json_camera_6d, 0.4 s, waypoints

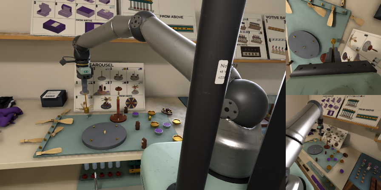R -292 -27 910, -4 93 36, -49 -34 80, 5. Camera 1295, 4 -93 -36
{"arm": {"position": [-0.292, -0.027, 0.910], "rotation": [-0.872, 0.141, -0.469, -0.488, -0.338, 0.805], "gripper": 0.005}}

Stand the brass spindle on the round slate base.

{"arm": {"position": [-0.253, -0.013, 0.863], "rotation": [-0.606, 0.267, -0.749, -0.794, -0.247, 0.555], "gripper": 0.000}}
